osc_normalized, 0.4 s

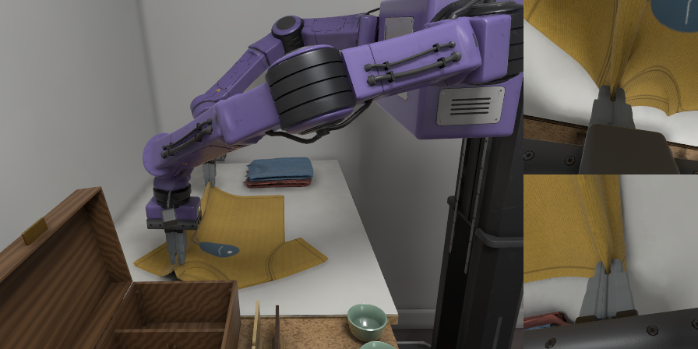R 582 -202 861, 6 0 -100, 100 0 6, 4. L 583 183 861, 6 0 -100, -100 1 -6, 4. Base. Camera 364 848 1289, 6 -93 -36, -100 -4 -5

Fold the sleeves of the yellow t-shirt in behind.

[0.072, 0.002, 0.298, -0.001, -0.158, -0.001, 0.91, 0.074, -0.002, 0.293, -0.002, -0.157, -0.001, 0.91, 0.000, 0.000, 0.000]
